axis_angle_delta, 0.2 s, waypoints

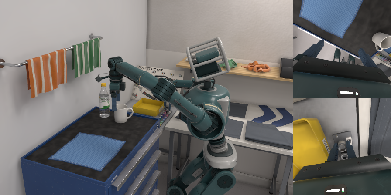R 226 -605 36, 0 1 -100, -96 29 0, 25. L 493 156 385, 0 0 -100, 0 -100 0, 110. Base. Camera 255 1513 973, 6 -93 -37, -100 -7 2

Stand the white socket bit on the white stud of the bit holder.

right position: 0.0 0.0 -0.4; rotation: -0.62 -0.77 0.14 0.4; gripper: 0.0
left position: 0.0 0.0 0.0
base: 0.0 0.0 0.0
